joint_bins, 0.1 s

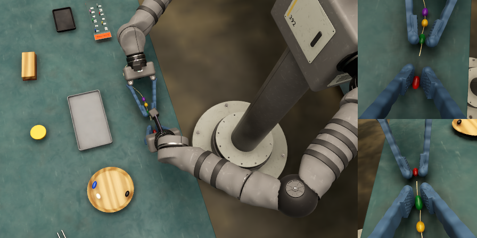R joints 48 34 -64 81 -82 59 -88, 557 -7 25, 2 88 -47, 100 -2 1, 10. L joints 84 35 -109 87 -76 50 -70, 558 57 18, -1 -57 -82, -100 2 0, 10. Camera 752 478 1203, -22 -34 -92, -94 33 10

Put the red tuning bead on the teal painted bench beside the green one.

128 128 128 128 128 128 128 14 128 128 128 128 128 128 128 52
